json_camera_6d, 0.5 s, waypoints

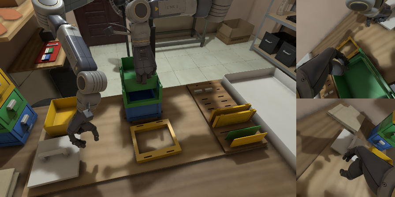R -215 155 594, 26 75 60, -94 35 -3, 34, tips 15 22 124, 24 71 126, 6 71 126, -10 40 66, -21 39 59. L -30 -76 641, -2 48 88, -19 -86 47, 0, tips 14 -41 124, 23 -54 125, 6 -54 125, -10 -43 56, -22 -42 51. Base. Camera 627, -2 -71 -70
{"right": {"position": [-0.215, 0.155, 0.594], "rotation": [0.235, 0.555, -0.798, -0.936, 0.351, -0.031], "gripper": 0.034, "thumb": [0.015, 0.022, 0.124], "index": [0.024, 0.071, 0.126], "middle": [0.006, 0.071, 0.126], "ring": [-0.010, 0.040, 0.066], "little": [-0.021, 0.039, 0.059]}, "left": {"position": [-0.030, -0.076, 0.641], "rotation": [-0.981, 0.160, -0.106, -0.191, -0.861, 0.471], "gripper": 0.000, "thumb": [0.014, -0.041, 0.124], "index": [0.023, -0.054, 0.125], "middle": [0.006, -0.054, 0.125], "ring": [-0.010, -0.043, 0.056], "little": [-0.022, -0.042, 0.051]}, "base": [0.000, 0.000, 0.000]}

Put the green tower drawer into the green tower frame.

{"right": {"position": [-0.215, 0.155, 0.594], "rotation": [0.235, 0.555, -0.798, -0.936, 0.351, -0.032], "gripper": 0.034, "thumb": [0.015, 0.022, 0.124], "index": [0.024, 0.071, 0.126], "middle": [0.006, 0.071, 0.126], "ring": [-0.010, 0.040, 0.066], "little": [-0.022, 0.039, 0.059]}, "left": {"position": [-0.028, -0.052, 0.665], "rotation": [-0.981, 0.159, -0.108, -0.191, -0.862, 0.470], "gripper": 0.000, "thumb": [0.015, -0.064, 0.114], "index": [0.021, -0.045, 0.121], "middle": [0.005, -0.043, 0.119], "ring": [-0.010, -0.043, 0.056], "little": [-0.021, -0.041, 0.052]}, "base": [0.000, 0.000, 0.000]}
